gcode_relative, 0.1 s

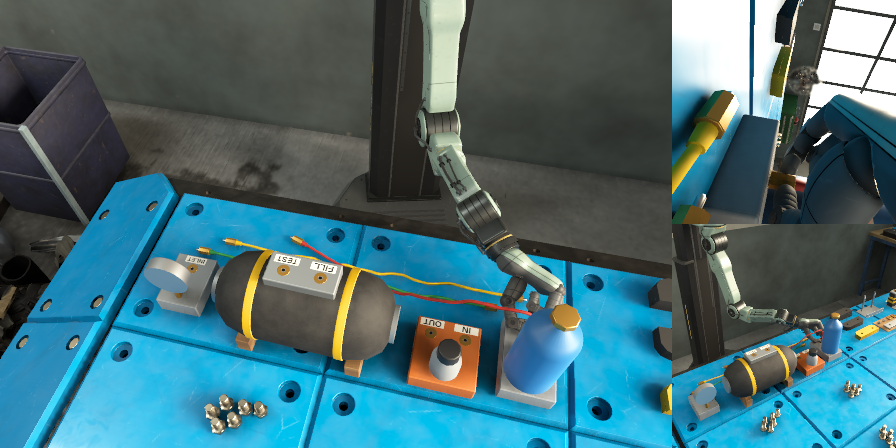R 779 117 855, 88 -18 -45, 28 94 17, 1, tips 20 42 128, 25 69 130, 8 54 76, -14 52 67. Base. Camera 1201 -238 1790, -60 -1 -80, 2 100 -3

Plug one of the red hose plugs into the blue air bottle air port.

G91 G1 X0.0 Y0.0 Z0.0 A0.0 B0.0 C0.0 S0.0
M100 (thumb) -3.6 -17.0 9.5
M100 (index) -2.5 15.0 9.5
